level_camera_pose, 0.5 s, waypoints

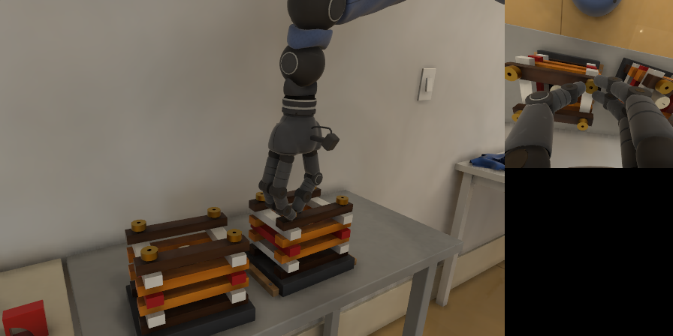R 83 277 628, -1 100 0, -78 -1 -62, 12, tips 0 -17 175, 15 18 177, -15 17 178. Base. Camera 456, 1 31 95, 100 -2 0
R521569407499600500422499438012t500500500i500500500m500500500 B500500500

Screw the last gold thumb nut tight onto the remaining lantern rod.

R521569406499600500404499527000t500503499i500497499m500497499
